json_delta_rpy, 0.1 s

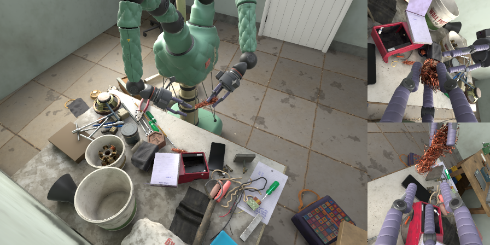R 312 -517 262, 80 35 -48, 51 0 86, 41. L 397 -445 284, -29 -83 -47, -42 -33 84, 27. Camera 691 -1106 1023, -36 52 -77, 85 52 -4

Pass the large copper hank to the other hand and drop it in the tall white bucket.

{"right": {"position": {"x": -3.0, "y": -9.5, "z": -0.3}, "rotation": {"roll": -0.2, "pitch": 0.9, "yaw": -4.1}}, "left": {"position": {"x": -4.4, "y": -4.1, "z": 5.2}, "rotation": {"roll": -0.1, "pitch": -1.6, "yaw": -0.6}, "grip": 0.00}}
